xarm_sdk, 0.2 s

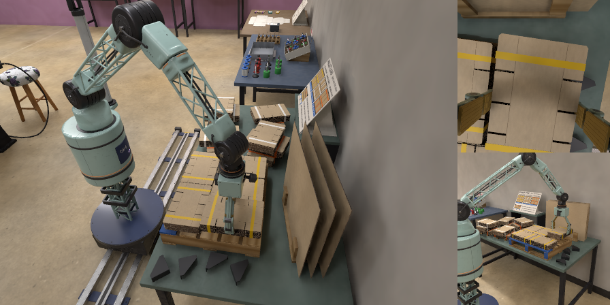R 815 -394 175, 0 0 -100, 0 -100 0, 150. Base. Camera 938 -1083 1055, -15 76 -63, 99 17 -3
arm.set_servo_cartesian([814.7, -394.4, 174.6, -180.0, 0.0, 0.0])
arm.set_gripper_position(725)
base.move(0.0, 0.0, 0.0)

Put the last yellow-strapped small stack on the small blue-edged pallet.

arm.set_servo_cartesian([812.6, -393.6, 148.6, -180.0, 0.0, 0.0])
arm.set_gripper_position(679)
base.move(0.0, 0.2, 0.0)
